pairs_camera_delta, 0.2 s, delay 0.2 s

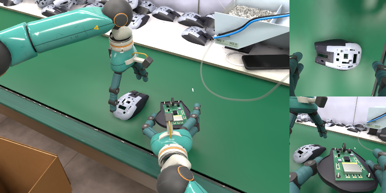R 59 48 781, 1 -49 87, 99 -15 -9, 85, tips 0 -35 146, 12 73 147, -12 60 147. L -46 -17 890, 7 75 65, -52 59 -62, 126, tips 0 75 145, 12 -74 147, -12 -74 146. Camera 618, -6 -76 -65

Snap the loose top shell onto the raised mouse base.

R: position x=+0 y=+0 z=+0 rotation rx=+0.2 ry=+0.1 rz=+0.1 grip=-15 thumb thumb_x=+0 thumb_y=+30 thumb_z=-9 index index_x=+0 index_y=+0 index_z=+0 middle middle_x=+0 middle_y=-43 middle_z=-2 | L: position x=+1 y=+6 z=+5 rotation rx=+0.3 ry=+1.2 rz=+0.4 thumb thumb_x=+0 thumb_y=+0 thumb_z=+0 index index_x=+0 index_y=+1 index_z=+0 middle middle_x=+0 middle_y=+0 middle_z=+0
